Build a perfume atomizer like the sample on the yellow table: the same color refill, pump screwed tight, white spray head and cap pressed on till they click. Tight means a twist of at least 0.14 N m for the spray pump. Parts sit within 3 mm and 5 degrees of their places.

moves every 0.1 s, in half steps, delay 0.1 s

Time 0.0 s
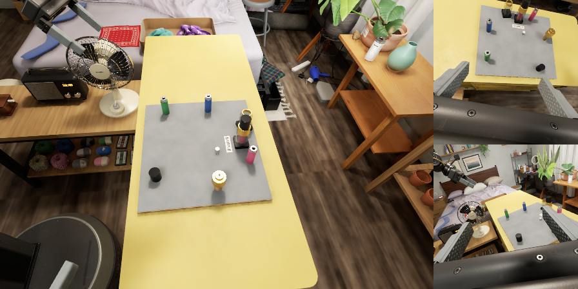C555 R444582264521507598598501479110e401621163 L424587391568573493495494400110e330527435

hold
B505500500
B517500500
B532500500
B544500499
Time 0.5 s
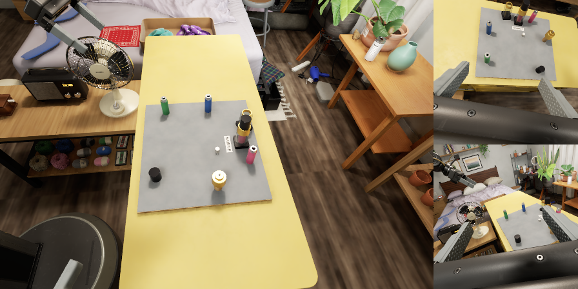C555 R450581265521507598598501479110e408621164 L429586391568573493495494400110e337527436

B551500499
B553500499
B550500500
B541500500
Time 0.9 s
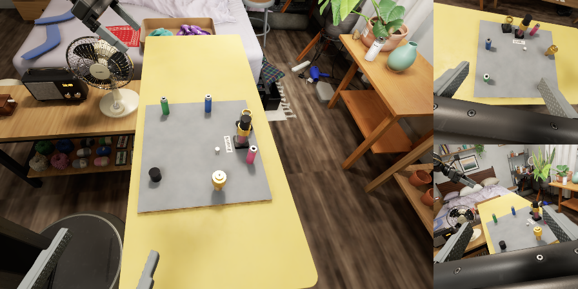C555 R474582268521507597598502479110e430621167 L454587395568573492495494400110e359527439

B527500500
B511500499
hold
hold
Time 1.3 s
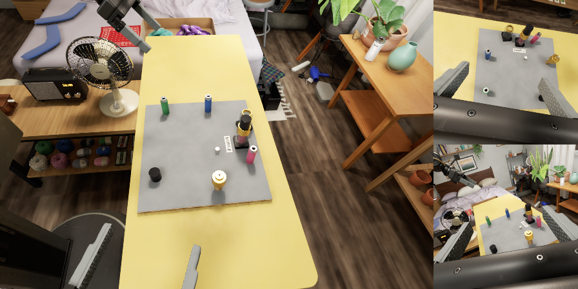C555 R481582269521507597598502479110e437621168 L461587395567573492495494400110e367527440

hold
hold
hold
hold
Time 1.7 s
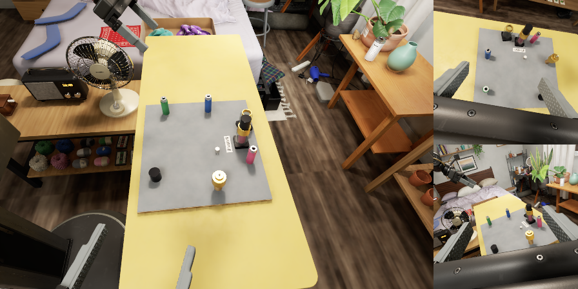C555 R481583269521507597598502478110e436621168 L461587395568573492495494400110e367527440

hold
hold
hold
hold
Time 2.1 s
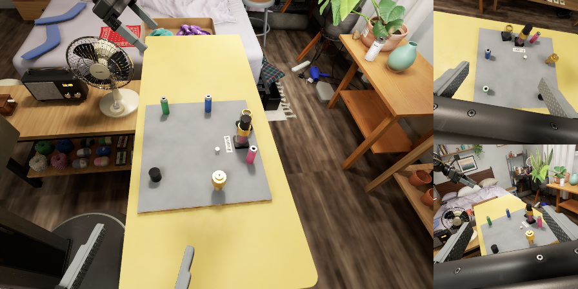C555 R480582269521507597598502479110e436621168 L460587395568573492495494400110e367527440

R517516525496502501494 L495522515501510489497
R531532550489506502485 L487542530501520480491
R538538563486508502500 L488554540500522476500
R536536562487508504500 L491554541500522476500
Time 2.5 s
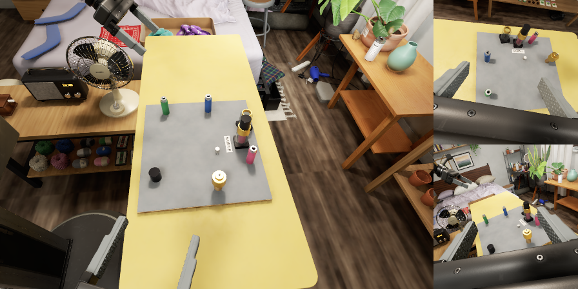C555 R485587276524513596597501476095e443622174 L459593400574566485484496401101e360548450

R535536552489506502500 L494550529501522477500
R536538549489506502491 L497550521501522477492
R547546565486508505500 L510568526500526473500e484756474
R559558587481512506491 L524590535497528470493e476728446
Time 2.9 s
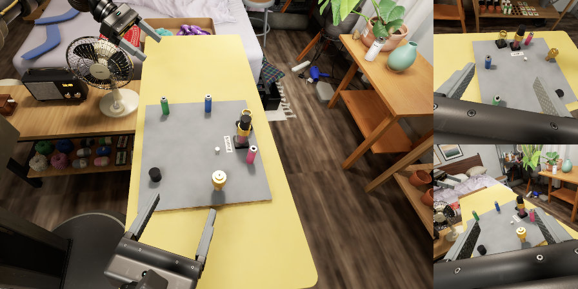C555 R493595287528521594596501471086e450622185 L459604405581552472467500406093e356596452

R565566600478512506500 L551598530498520477500e493652450
R567568601478512506491 L579586510501512486495e536584468
R568568597480514507500 L603564483504502499500e581532489
R568570594480514507490 L614546468505494509496e618516491
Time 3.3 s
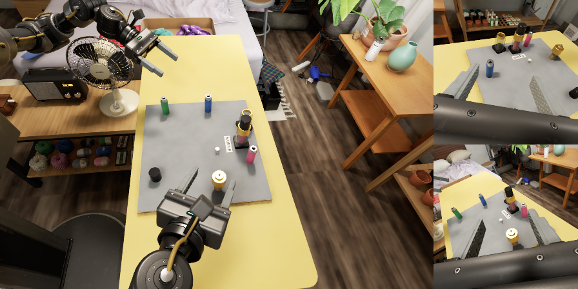C555 R506609308534536587593501463068e460621205 L473622408582544463458503409081e362618445

R568568597478514509500 L617534465505488514500e641512481
R568568600478514509491 L617528463506486519495e655512466
R565566600478514509500 L615524461506484519500
R565566597480514510492 L617520460506484519496
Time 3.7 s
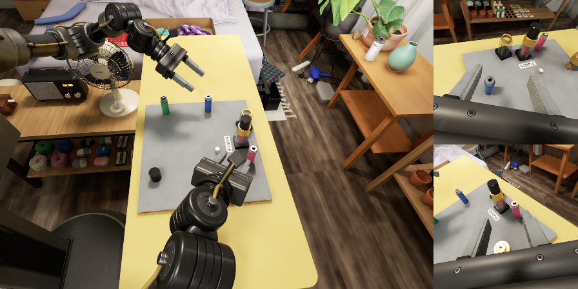C555 R520623328538550577590500456049e467617227 L496629400579554471465502406072e391621438

R564564593481512509500 L617522460506484519500
R560560588483512508495 L615522461505484520496
R548550572485510508500 L608522465505484520500
R537536556490510507500 L600518467505484517500
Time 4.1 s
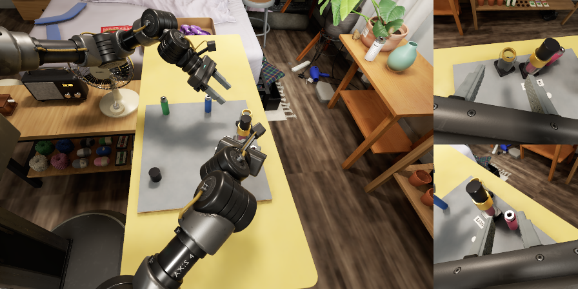C555 R532635346539562568586500450036e469607250 L520635391573565480474500404064e418618425

R521520529494506503500 L581512473504486513500
R509506510 L559508479502488509500
L533502492503492506500
L511500501501496501503
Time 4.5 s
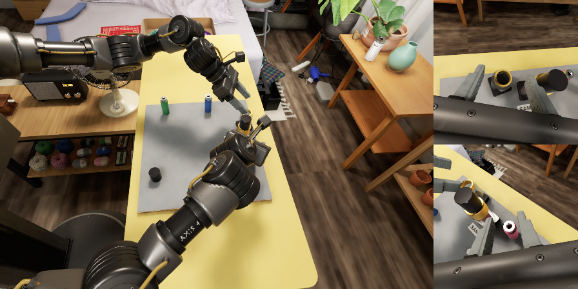C555 R535638349540564565585500447036e468603256 L532637386569571486480500402064e431613415

L501498507500498500500
L498498504
L500496503500500500495
L500498500
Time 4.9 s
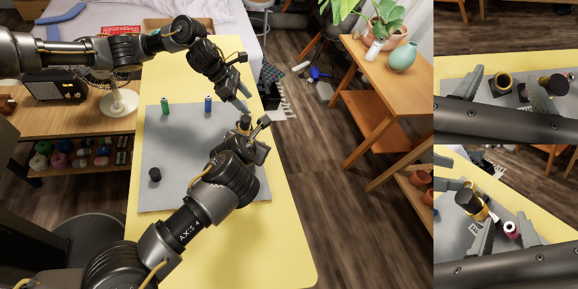C555 R535637350540564565585500447036e468603256 L533637387569571486481500402067e431612415

hold
hold
L503520500500498500494
L506538497500498500488
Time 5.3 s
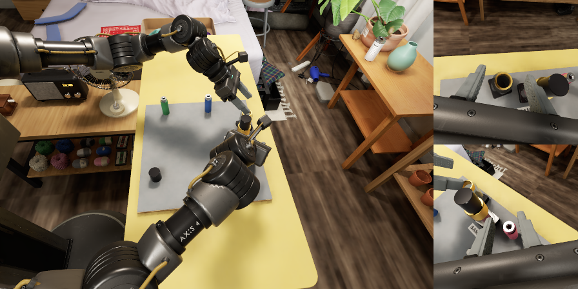C555 R535637350540564565585500447036e468603256 L533638387569571487481500402056e431613415

L506548495e491532490
L504542496
L503526497
hold
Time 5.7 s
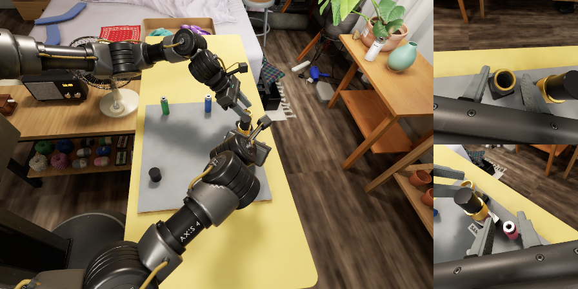C555 R535638350540564565585500447036e468603256 L534646386569571487481500402050e430618413

hold
hold
L500500500500500500460
L500500500500500500460
L500498500500500500460
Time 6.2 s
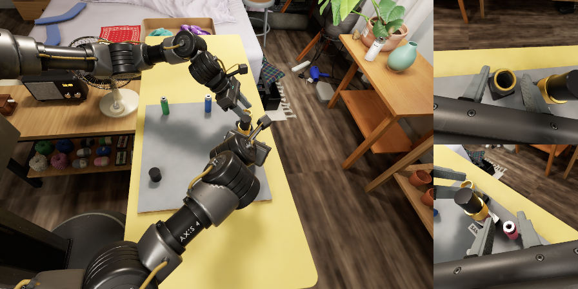C555 R535637350540564565585500447036e468603256 L534646386569571487481500402038e430618413

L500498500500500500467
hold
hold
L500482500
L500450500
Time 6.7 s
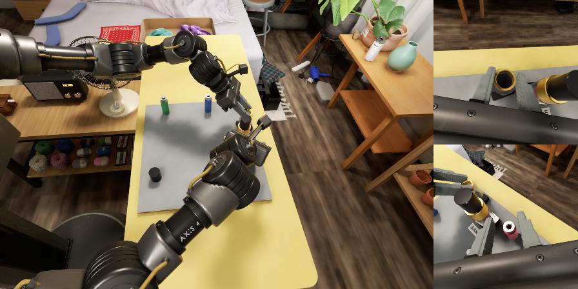C555 R535637350540564565585500447036e468603256 L534646386569571487481500402033e430617413

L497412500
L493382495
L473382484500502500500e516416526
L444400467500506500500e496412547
